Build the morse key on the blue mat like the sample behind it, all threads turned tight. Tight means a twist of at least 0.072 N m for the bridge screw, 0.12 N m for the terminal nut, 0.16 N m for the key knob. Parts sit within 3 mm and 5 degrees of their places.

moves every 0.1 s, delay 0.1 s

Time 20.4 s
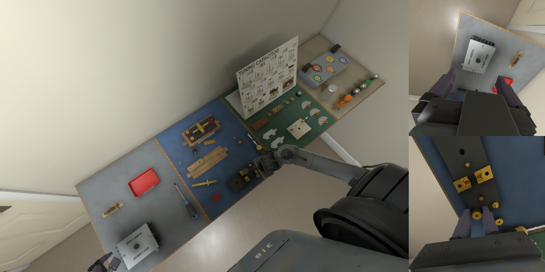C568 R567732293500600500457500590027e628624263 L426686203501599514431490572094e494640147 E464569

R500500500500475500500e500502496
R500500500500455500500e501498506
R499500500500447500500
R500499501500445500500
R500500501500445500500
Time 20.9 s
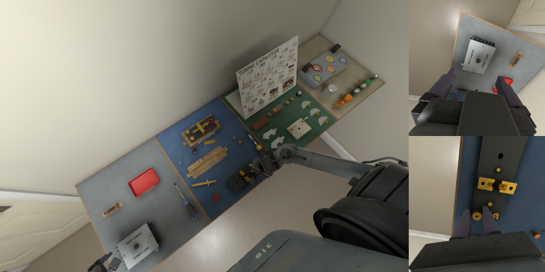C568 R567732293500600500410500543027e629622267 L426686203501599514431490572094e494640147 E464569

R500500500500445500500
R500500500500446500500
R501500500500446500500
R500500500500445500500
R500500500500445500500
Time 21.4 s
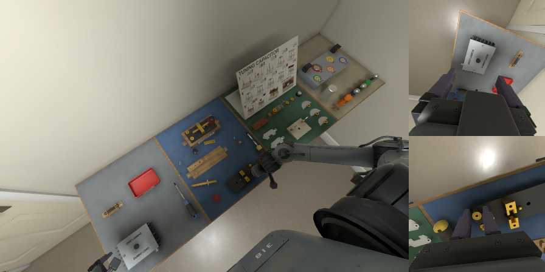C568 R567732293500600501418500443027e628616281 L426686203501599514431490572094e494640147 E464569

R500500500499446500500
R500500500500445500500
R500500500500445500500
R500500499500445500500
R500500500500446500500
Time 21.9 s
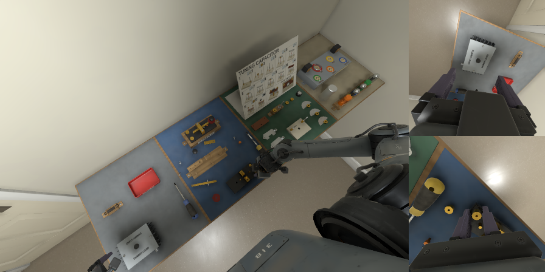C568 R567732293500600500508500400027e626612289 L426686203501599514431490572094e494640147 E464569

R500500500500446500500
R500500500500445500500
R500500500500445500500
R500500500500446500500
R500500500500445500500
